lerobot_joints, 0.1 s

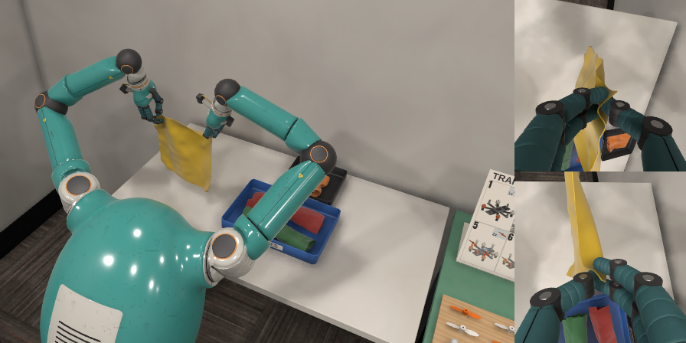R joints 149 59 -70 105 109 -80 91, 465 22 280, 31 38 -87, 95 -15 27, 0, tips 0 -3 144, 12 1 147, -12 -1 146. L joints 133 84 -50 112 -69 107 67, 457 216 277, 31 -11 -94, 95 4 31, 0, tips 0 7 146, 12 0 145, -12 -5 148. Torso joints 318. Base. Camera -632 -590 1163, 71 29 -64, 42 -91 5
{"right_j1.pos": 148.7, "right_j2.pos": 58.9, "right_j3.pos": -70.1, "right_j4.pos": 105.3, "right_j5.pos": 109.3, "right_j6.pos": -79.7, "right_j7.pos": 90.6, "right_grip.pos": 0, "right_thumb_x.pos": 0.0, "right_thumb_y.pos": -3.3, "right_thumb_z.pos": 144.3, "right_index_x.pos": 11.5, "right_index_y.pos": 0.6, "right_index_z.pos": 146.7, "right_middle_x.pos": -11.5, "right_middle_y.pos": -1.1, "right_middle_z.pos": 145.6, "left_j1.pos": 132.6, "left_j2.pos": 83.9, "left_j3.pos": -50.3, "left_j4.pos": 112.1, "left_j5.pos": -69.5, "left_j6.pos": 106.6, "left_j7.pos": 67.0, "left_grip.pos": 0, "left_thumb_x.pos": 0.0, "left_thumb_y.pos": 7.1, "left_thumb_z.pos": 146.0, "left_index_x.pos": 11.5, "left_index_y.pos": 0.3, "left_index_z.pos": 144.7, "left_middle_x.pos": -11.5, "left_middle_y.pos": -4.6, "left_middle_z.pos": 147.6, "t1.pos": 317.8, "forward.pos": 0.0, "left.pos": 0.0, "turn_left.pos": 0.0}

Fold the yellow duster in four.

{"right_j1.pos": 148.6, "right_j2.pos": 59.0, "right_j3.pos": -70.0, "right_j4.pos": 105.8, "right_j5.pos": 108.9, "right_j6.pos": -79.4, "right_j7.pos": 90.5, "right_grip.pos": 0, "right_thumb_x.pos": 0.0, "right_thumb_y.pos": 20.3, "right_thumb_z.pos": 128.8, "right_index_x.pos": 11.5, "right_index_y.pos": -20.2, "right_index_z.pos": 134.3, "right_middle_x.pos": -11.5, "right_middle_y.pos": -19.1, "right_middle_z.pos": 135.1, "left_j1.pos": 132.8, "left_j2.pos": 83.7, "left_j3.pos": -50.4, "left_j4.pos": 112.2, "left_j5.pos": -69.5, "left_j6.pos": 107.2, "left_j7.pos": 67.1, "left_grip.pos": 0, "left_thumb_x.pos": 0.0, "left_thumb_y.pos": -20.6, "left_thumb_z.pos": 128.5, "left_index_x.pos": 11.5, "left_index_y.pos": 16.1, "left_index_z.pos": 135.9, "left_middle_x.pos": -11.5, "left_middle_y.pos": 18.6, "left_middle_z.pos": 134.7, "t1.pos": 317.8, "forward.pos": 0.0, "left.pos": 0.1, "turn_left.pos": 0.0}
